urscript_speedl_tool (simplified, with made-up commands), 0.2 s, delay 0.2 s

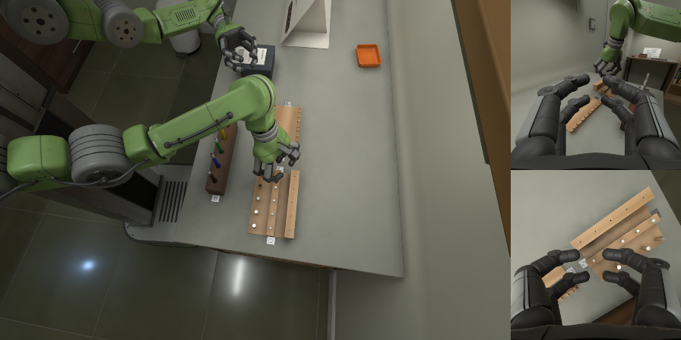R 39 613 242, 25 94 -23, -67 0 -75, 28, tips 18 -28 131, 18 16 131, -18 17 131, -18 -17 131. L -52 527 551, 44 0 -90, -90 0 -44, 18, tips 18 17 147, 18 -17 147, -18 -17 147, -18 17 146. Base. Camera 716, -4 93 37, 100 5 0

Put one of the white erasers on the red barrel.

right: speedl(in_tool([-0.007, -0.003, 0.036, 0.00, 0.00, 0.00]), a=5)
right: rq_move(214)
right: set_thumb([0.000, -0.017, -0.005])
right: set_index([0.000, -0.007, -0.002])
right: set_middle([0.000, -0.001, -0.005])
right: set_ring([0.000, 0.001, -0.005])
left: speedl(in_tool([0.000, 0.000, 0.000, 0.00, 0.00, 0.00]), a=5)
left: rq_move(220)
left: set_thumb([0.000, 0.000, 0.000])
left: set_index([0.000, 0.000, 0.000])
left: set_middle([0.000, 0.000, 0.000])
left: set_ring([0.000, 0.000, 0.000])
set_base([0.000, 0.000, 0.00])
